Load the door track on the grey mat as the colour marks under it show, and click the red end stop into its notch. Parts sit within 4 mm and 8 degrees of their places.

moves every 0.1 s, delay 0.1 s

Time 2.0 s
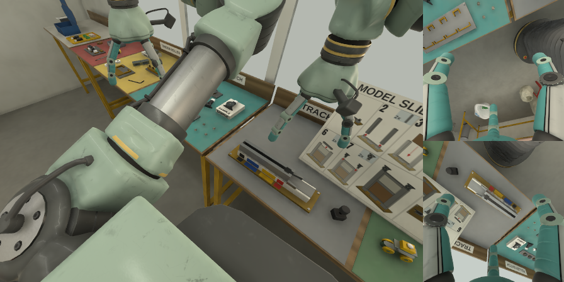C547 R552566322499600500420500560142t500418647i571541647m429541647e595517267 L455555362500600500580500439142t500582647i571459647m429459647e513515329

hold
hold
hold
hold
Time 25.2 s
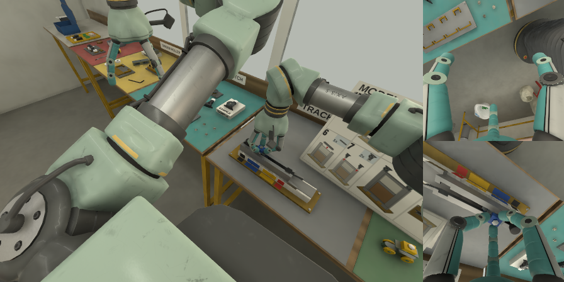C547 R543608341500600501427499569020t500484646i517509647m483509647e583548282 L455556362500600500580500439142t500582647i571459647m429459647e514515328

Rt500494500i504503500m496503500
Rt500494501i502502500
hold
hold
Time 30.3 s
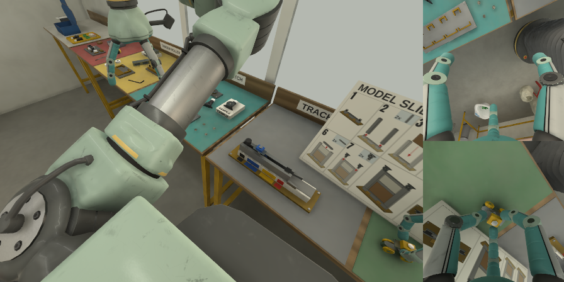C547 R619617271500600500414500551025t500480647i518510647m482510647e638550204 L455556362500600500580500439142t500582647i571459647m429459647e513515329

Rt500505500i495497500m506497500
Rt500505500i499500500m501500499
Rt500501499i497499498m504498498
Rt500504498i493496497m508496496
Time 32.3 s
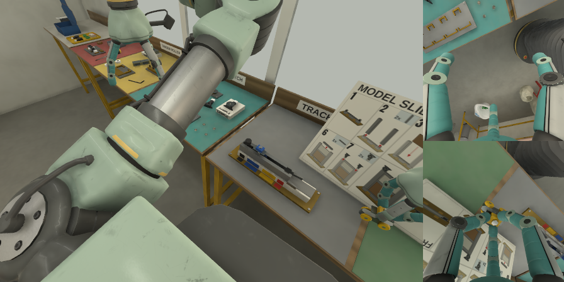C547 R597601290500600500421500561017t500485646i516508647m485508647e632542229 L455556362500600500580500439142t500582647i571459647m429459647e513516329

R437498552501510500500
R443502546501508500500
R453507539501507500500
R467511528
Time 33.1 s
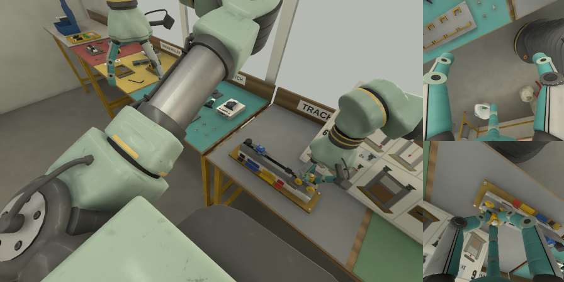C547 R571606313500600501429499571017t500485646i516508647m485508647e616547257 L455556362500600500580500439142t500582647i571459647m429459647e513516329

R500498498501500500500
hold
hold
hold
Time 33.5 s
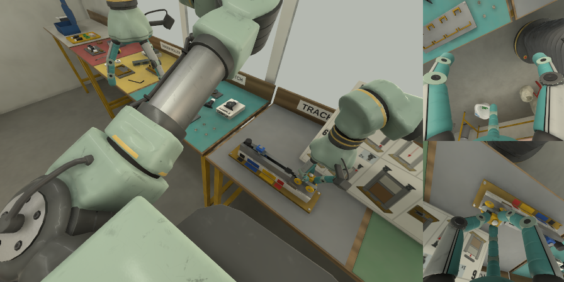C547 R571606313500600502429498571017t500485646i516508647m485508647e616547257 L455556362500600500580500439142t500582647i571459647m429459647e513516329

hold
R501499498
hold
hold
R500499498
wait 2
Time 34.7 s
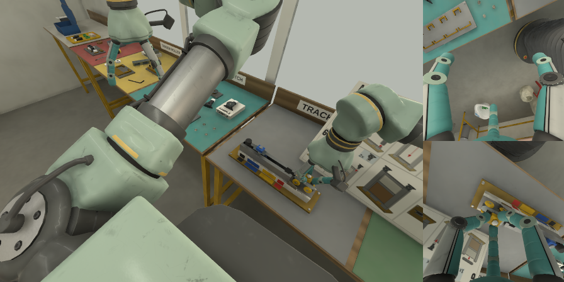C547 R570608313499600502429498571017t500485646i516508647m485508647e616549258 L455556362500600500580500439142t500582647i571459647m429459647e513516329

R481499517
R475498522
R470498527
R471498527
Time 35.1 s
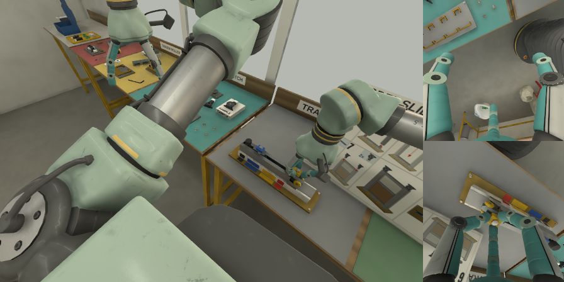C547 R564608320499600502429498571017t500485646i515509647m485508647e610549264 L455556362500600500580500439142t500582647i571459647m429459647e513516329

R476499522
R484499515
R489499509t500504498i490496495m511497495
Rt500501500i496499499m504499499
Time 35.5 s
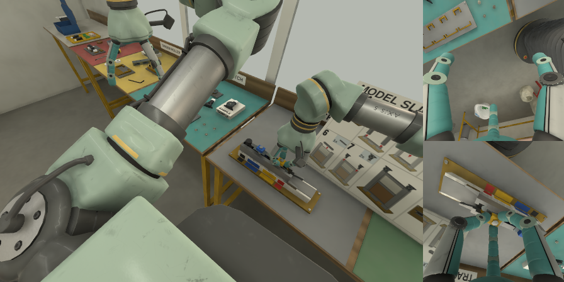C547 R555608329499600502429498571017t500485646i515509647m485508647e599549273 L455556362500600500580500439142t500582647i571459647m429459647e514516328

Rt500499500i501500500m499500500
R500499499t500498500i502501500m498501500
Rt500497500i503502500m497502500
Rt500496500i503503500m497502500
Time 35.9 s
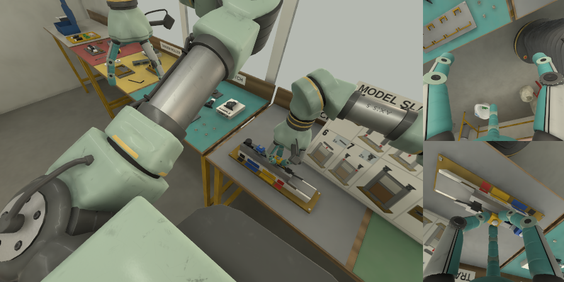C547 R554608330499600503429497571021t500484646i517509647m483509648e599549273 L455556362500600500580500439142t500582647i571459647m429459647e513516329

Rt500493500i505503499m495503499
Ri503502499m497502499
hold
hold
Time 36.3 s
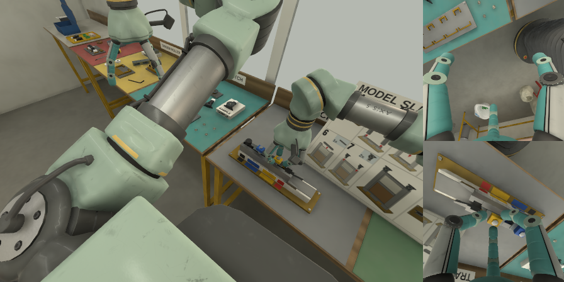C547 R554608330499600503429497571031t500477646i521512646m479512647e599549273 L455556362500600500580500439142t500582647i571459647m429459647e513516329

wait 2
R500490498
R501481498t500495500i504502500m496503500
R504470494t500494500
R510468487500501500500
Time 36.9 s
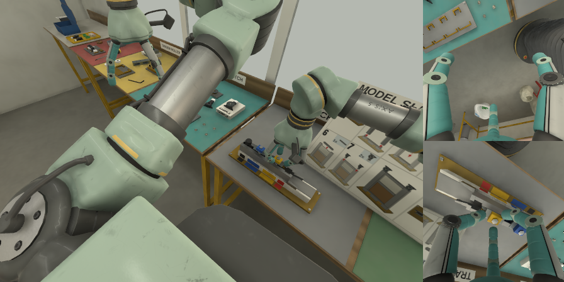C547 R554605330499600503429497571037t500474646i523513646m477513647e599546273 L455556362500600500580500439142t500582647i571459647m429459647e513516329

R522476475500503500500
R534487463500506500500
R546498450500508500500
R554501442499509500500
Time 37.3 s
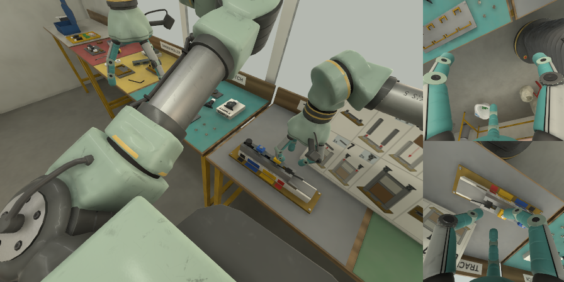C547 R560598323499600503432497573043t500470646i525515646m475515647e606542267 L455556362500600500580500439142t500582647i571459647m429459647e514516328

R558503437499509500500
R558503436499509500500
R558504436499509500500
R558503436499510500500
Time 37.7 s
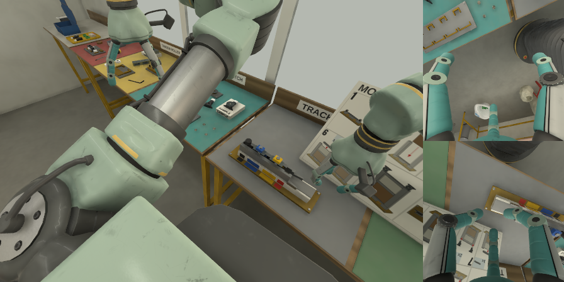C547 R579599303499600503440497580043t500470646i526515646m474515647e624543246 L455556362500600500580500439142t500582647i571459647m429459647e513516329

R558503437498510500500
R558503437498510500500
R558503437499509499500
R558503437499509499500
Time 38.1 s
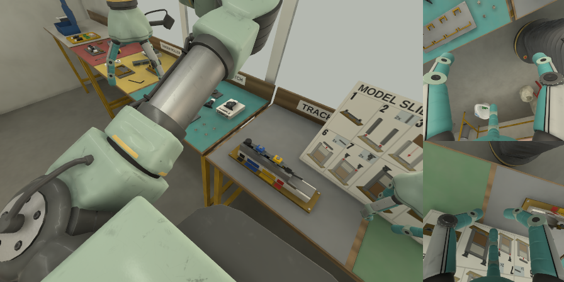C547 R602601278499600502451498587043t500470646i526515646m474515647e637546212 L455556362500600500580500439142t500582647i571459647m429459647e513516329

R558503437499509499500
R558504437499510500500
R558505437499510500500
R556507439499509500500
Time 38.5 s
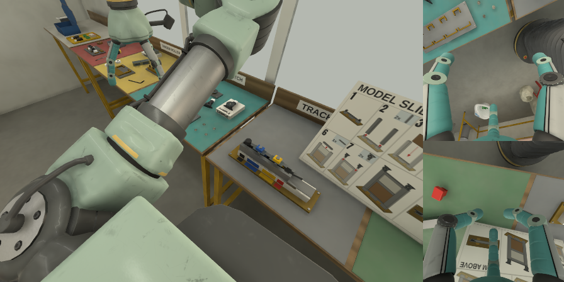C547 R620602259500600501460499592043t500470646i526515646m474515647e637547190 L455556362500600500580500439142t500582647i571459647m429459647e513516329

R550513445499507500500
R542519453499505499500
R530522466499503499500
R520519478
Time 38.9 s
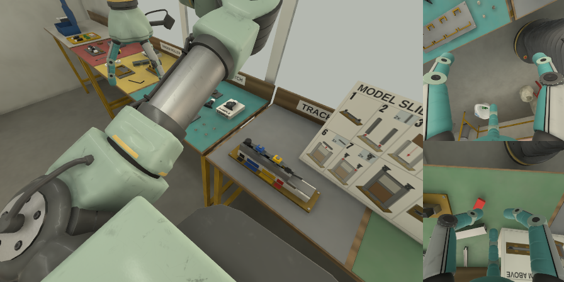C547 R639607239499600501469499595043t500470646i526515646m474515647e633550169 L455556362500600500580500439142t500582647i571459647m429459647e513516330

R509511490
hold
hold
hold
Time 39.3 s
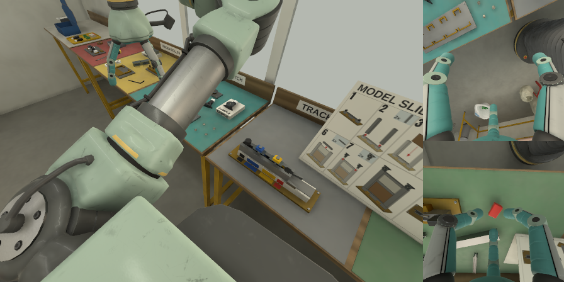C547 R644612234500600500470500595043t500470646i526515646m474515647e631552164 L455556362500600500580500439142t500582647i571459647m429459647e513516329

hold
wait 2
R498498501
hold
R498498501
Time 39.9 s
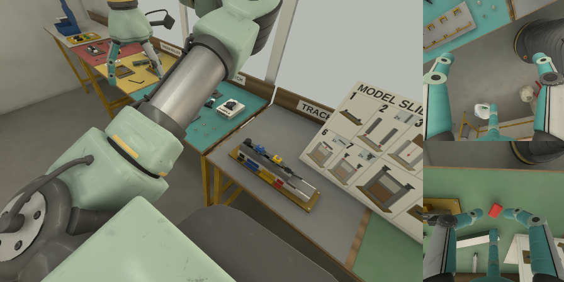C547 R644612234500600500470500595043t500470646i526515646m474515647e631552164 L455556362500600500580500439142t500582647i571459647m429459647e513516329

hold
hold
R498503500
R498509500
R497517500
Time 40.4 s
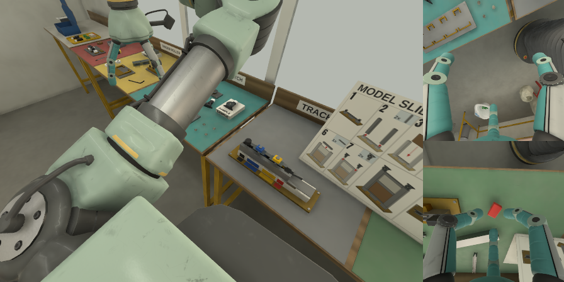C547 R644613234500600500470500595043t500470646i526515646m474515647e631552165 L455556362500600500580500439142t500582647i571459647m429459647e513516329

R498521500
R498520500e502503503
R499517500e502502504
Re501501503
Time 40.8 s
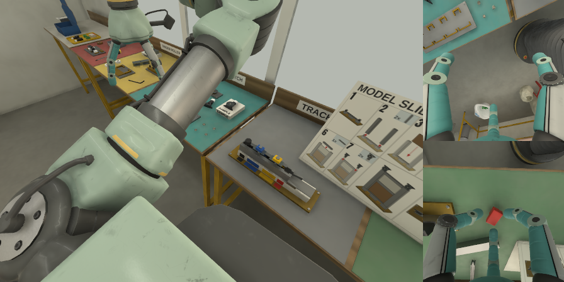C547 R644621234500600500470500595043t500470646i526515646m474515647e631553165 L455556362500600500580500439142t500582647i571459647m429459647e513516329

hold
R499499499
Rt500503500i497498500m504498500
Rt500504500i496498500m504497500
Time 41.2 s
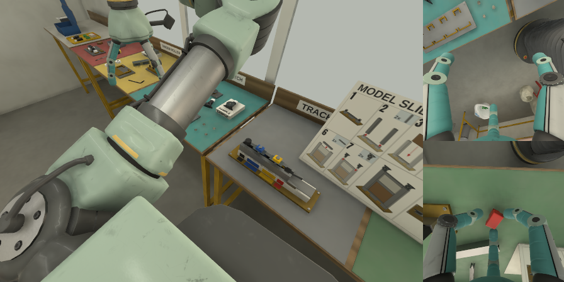C547 R644622234500600500470500595043t500470646i525515646m474515647e631553165 L455556362500600500580500439142t500582647i571459647m429459647e513516329

R498498500t500504500m504497500
Rt500504500i500501500m500500499
Rt500504500i501501500m500501499
Rt500504501m500501500
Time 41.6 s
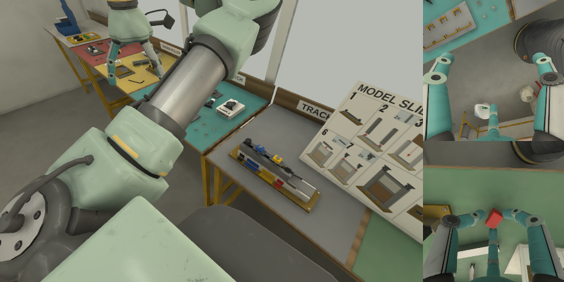C547 R644622234500600500470500595037t500475646i524514647m476513647e631553165 L455556362500600500580500439142t500582647i571459647m429459647e513516329

Rt500504500
Rt500505500
Rt500505500
Rt500505500
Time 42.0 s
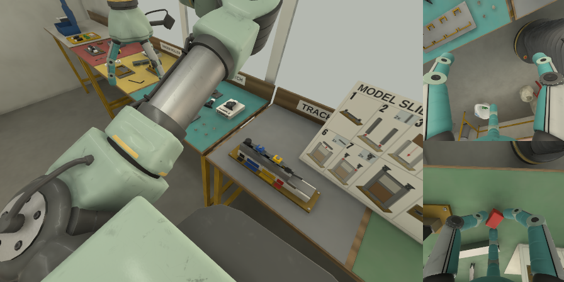C547 R644622234500600500470500595034t500481647i525514647m476514647e631553165 L455556362500600500580500439142t500582647i571459647m429459647e513516329

Rt500505500
Rt500505500
Rt500505500
Rt500505500
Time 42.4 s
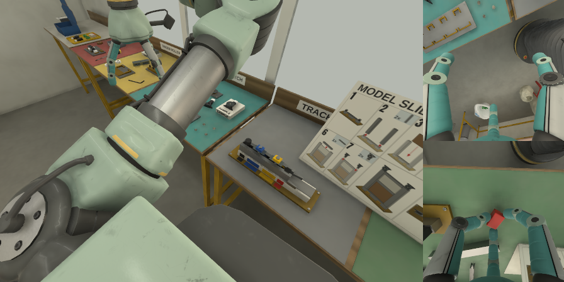C547 R644622234500600500470500595031t500486647i525514647m476514647e631553165 L455556362500600500580500439142t500582647i571459647m429459647e513516329

Rt500505500
Rt500506500
Rt500506500
Rt500502499i497498499m504498499
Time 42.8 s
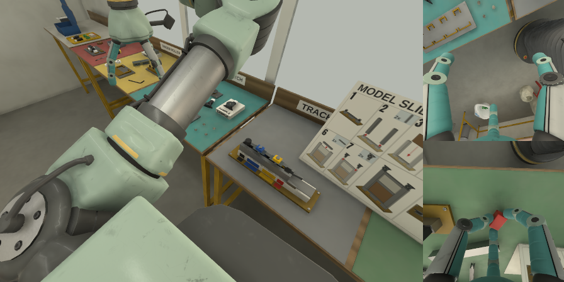C547 R644622234500600500470500595026t500493647i525514647m476514647e631553165 L455556362500600500580500439142t500582647i571459647m429459647e513516329

Rt500504496i492496497m509495496
Rt500507495i487493495m513493495
Rt500507495m512493495
hold
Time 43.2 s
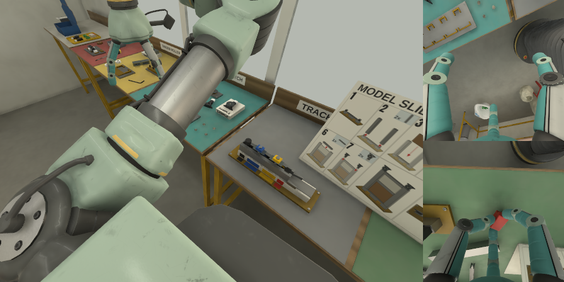C547 R644622234500600500470500595022t500495645i523513646m478512646e631553165 L455556362500600500580500439142t500582647i571459647m429459647e513516329

Rt500506497m511495496
hold
hold
R499490500
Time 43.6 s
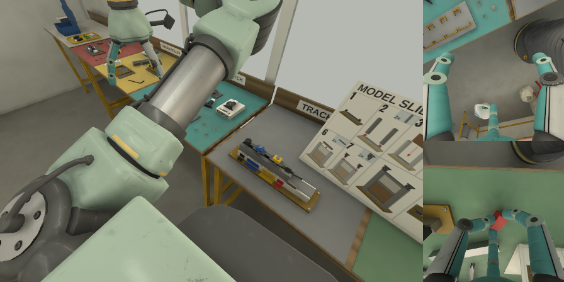C547 R644622234500600500470500595021t500495645i523513646m478512646e631553165 L455556362500600500580500439142t500582647i571459647m429459647e513516329

R499481500
R498467501
R495459504500499500500
R487460512500497500500
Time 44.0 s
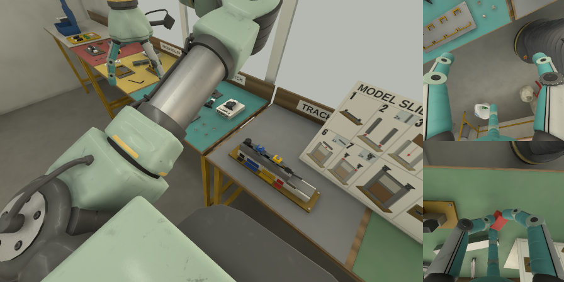C547 R644615234500600500470500595021t500495645i523513646m478512646e631552165 L455556362500600500580500439142t500582647i571459647m429459647e513516329

R478468522501496500500
R465481536501494501500e511491534
R456489547501492501500e513491546
R448494555501490501500t500505497i488493495m512495495
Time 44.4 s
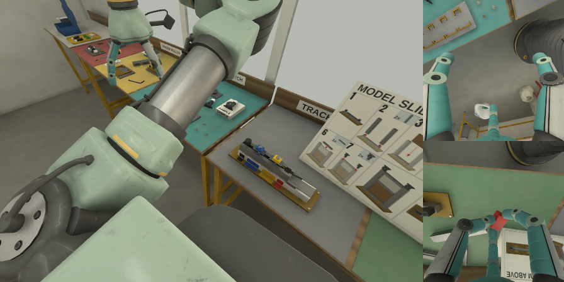C547 R636605243500600501465499594021t500495645i523513646m478512646e633550170 L455556362500600500580500439142t500582647i571459647m429459647e513516330

R445496558501490501500
R444495559502490501500
R443495559502489502500
R443495559502489502500
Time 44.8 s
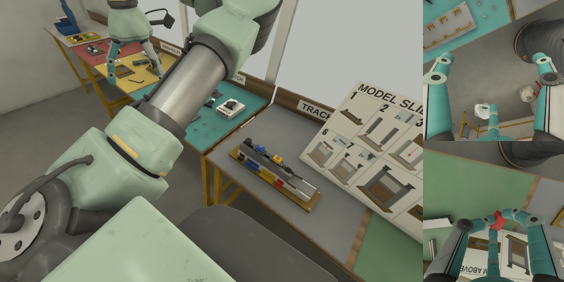C547 R615603266498600502452497588021t500495645i524512646m478512646e638547197 L455555362500600500580500439142t500582647i571459647m429459647e513515329

R443495559502489502500e493499577
R444495559502490502500e487496576
R444494559502490501500e481496576
R444495559502490501500
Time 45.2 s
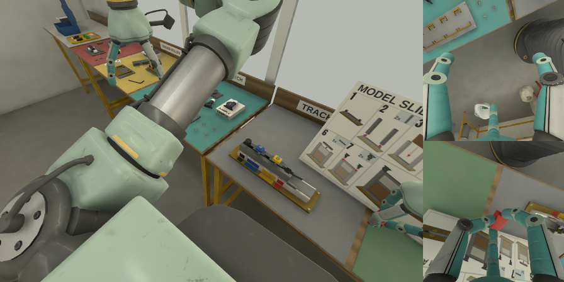C547 R595602286496600504441495581021t500495645i524512646m478512646e634546224 L455556362500600500580500439142t500582647i571459647m429459647e513516329

R444494559502489502500
R444496559502489502500
R446496558502490502500
R451500552502491501500t500504498i488495495m511494495
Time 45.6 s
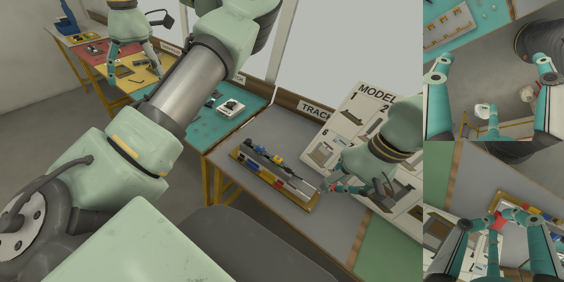C547 R578601305494600504433493573021t500495645i524512646m478512646e626546243 L455556362500600500580500439142t500582647i571459647m429459647e513516329

R458505543502493501500
R470510530
R481512519501498501500
R491509509
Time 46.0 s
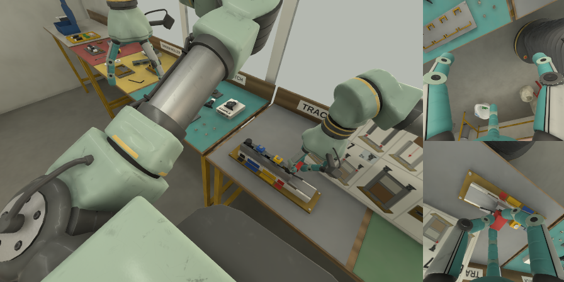C547 R564604320492600505427491568021t500494645i523512646m478511646e612547262 L455556362500600500580500439142t500582647i571459647m429459647e514516329

hold
hold
R501498498501500500500
hold
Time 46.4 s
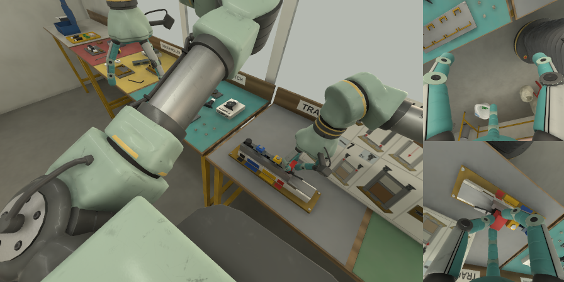C547 R563605321492600505427491568021t500494645i523512646m478511646e611548263 L455556362500600500580500439142t500582647i571459647m429459647e513515329

hold
R500499499
hold
R500500498
R501500497
hold
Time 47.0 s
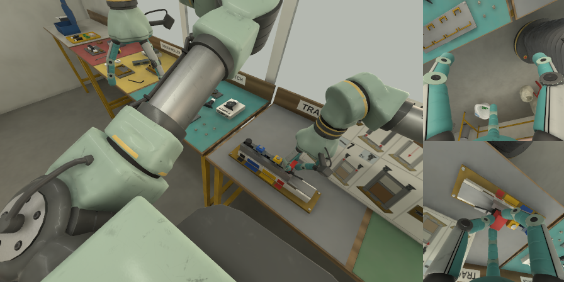C547 R563605321492599506427490567021t500494645i523512646m478511646e611549262 L455556362500600500580500439142t500582647i571459647m429459647e513515329

hold
hold
R499499499499501498500
R499499499497501496500
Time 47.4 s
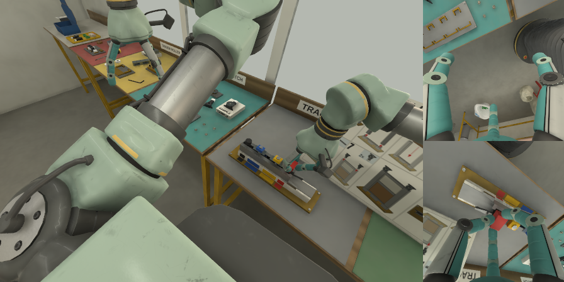C547 R563606321492600506427490568021t500494645i523512646m478511646e611549262 L455556362500600500580500439142t500582647i571459647m429459647e513515329

R498501499497501496500
R499503499
R500506499
R500509499
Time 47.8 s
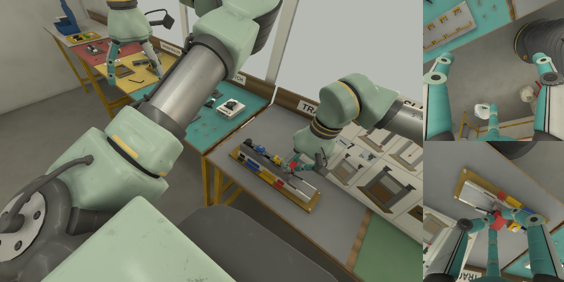C547 R563607321496600503427495569021t500494645i523512646m478511646e610547264 L455556362500600500580500439142t500582647i571459647m429459647e513515329

R500511498i488494495
R500511498
R500507498
hold
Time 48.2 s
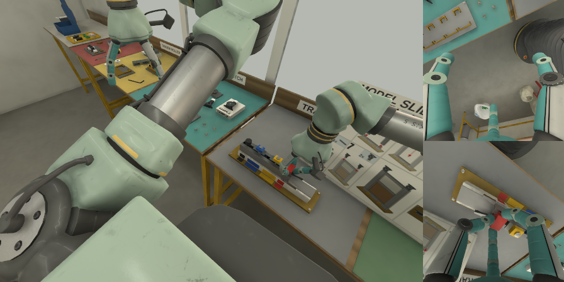C547 R563611321496600503427495569021t500494645i523511646m478511646e609551264 L455556362500600500580500439142t500582647i571459647m429459647e513515329

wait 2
R500499499
Rt500503499i491495497m508496497
Rt500501500i497498499m503498499
Rt500499500i501501500m499500500
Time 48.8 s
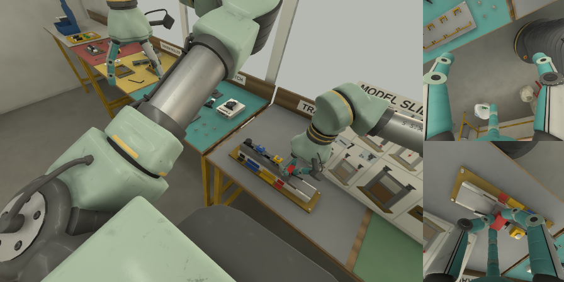C547 R563611321496600503427495569022t500494646i524511646m478511646e609551264 L455556362500600500580500439142t500582647i571459647m429459647e513515329

Rt500498500i502501500m498501500
Rt500497500i503502500m497502500
Rt500496500i503502500m497503500
Rt500481500i508506500m492506500
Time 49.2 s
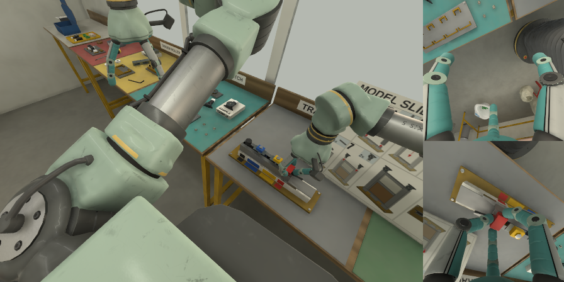C547 R563611321496600503427495569027t500491646i526513646m475512646e609551264 L455556362500600500580500439142t500582647i571459647m429459647e513515329

Rt500480501i506505501m494505501
Ri502503501m497503501
Ri498500500m502500500
R500498499i495498500m504498500
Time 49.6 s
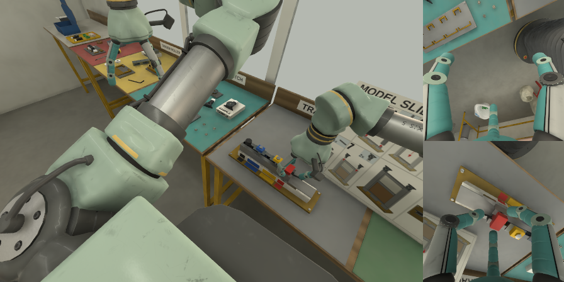C547 R563611321496600503427495569050t500471647i532517647m470517647e609551264 L455556362500600500580500439142t500582647i571459647m429459647e513515329

R498494500500500498500t500499500i495498500m504498500
R496489502499500497500
R493485503498500496500i498499500
R493485504497500497500
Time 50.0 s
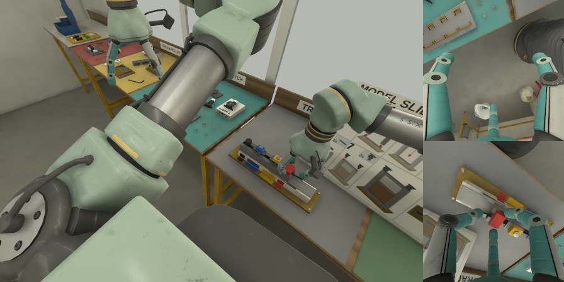C547 R562609322498600502427498569044t500470647i526515647m474515647e607548266 L455556362500600500580500439142t500582647i571459647m429459647e513515329

R495489502
hold
hold
Rt500505500i496498500m504498500
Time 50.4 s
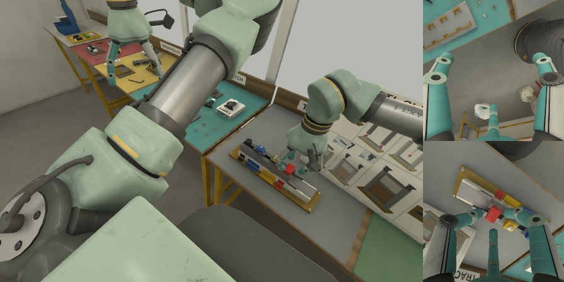C547 R561606323500600500427500569044t500470647i526515647m474515647e605545268 L455556362500600500580500439142t500582647i571459647m429459647e514515329

Ri496497500
Rt500505500i496497500m504498500
Rt500505500i496497500m504497500
Rt500505500i495498500m504497500
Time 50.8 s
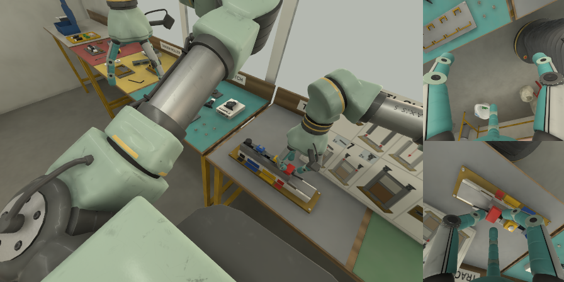C547 R561606323500600500427500569035t500475647i522513647m478513647e605545268 L455556362500600500580500439142t500582647i571459647m429459647e513515329

Rt500505500i495498500m504497500
Rt500505500i495498500m505498500
Rt500505500i495497500m505498500
Rt500505500i496497500m505498500
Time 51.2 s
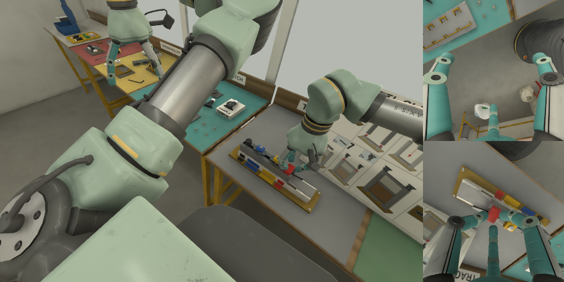C547 R561606323500600500427500569023t500482647i517510647m483510647e605545268 L455556362500600500580500439142t500582647i571459647m429459647e513515329

Rt500505500i495497500m505497500
Rt500505500i495497500m505497500
Rt500505500i495497500m505497500
Rt500505500i495497500m505497500
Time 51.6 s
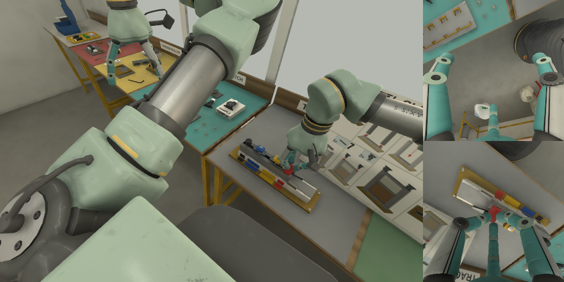C547 R561606323500600500427500569010t500488647i512507647m488507647e605545268 L455556362500600500580500439142t500582647i571459647m429459647e513515329

Rt500505500i495497500m505497500
Rt500505500i495497500m505497500
Ri497498499
Rt500507497i491495495m509495495
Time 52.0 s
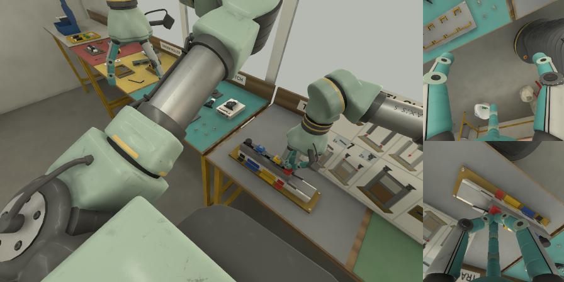C547 R561606323500600500427500569000t500493648i507504648m493504648e605545268 L455556362500600500580500439142t500582647i571459647m429459647e513515329

R500502499t500506497i493496496m507496496
R500505499
R500508499
R500509498
R500510498
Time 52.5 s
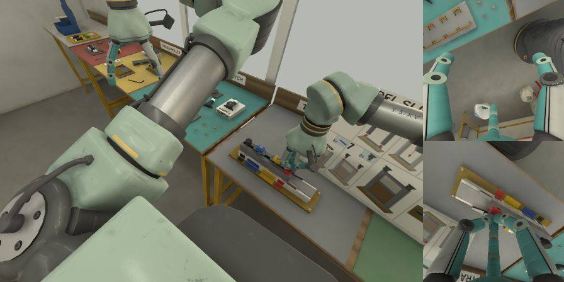C547 R561608323500600500427500569000t500493647i507504647m494504647e605547268 L455556362500600500580500439142t500582647i571459647m429459647e513515329

R501513498t500512494i485491491m515491491
R501516498t500519488i476486482m523486482
R501519498t500522486i473484478m527484478
Rt500522486
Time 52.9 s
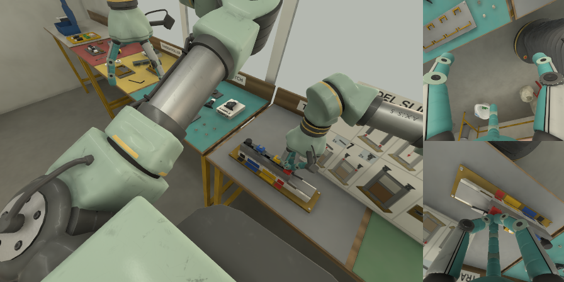C547 R561608324500600501427500569000t500494646i506504646m495504646e605547269 L455556362500600500580500439142t500582647i571459647m429459647e514516330

R500518498
hold
hold
R500510498
R500500498t500520487i475485480m525485480
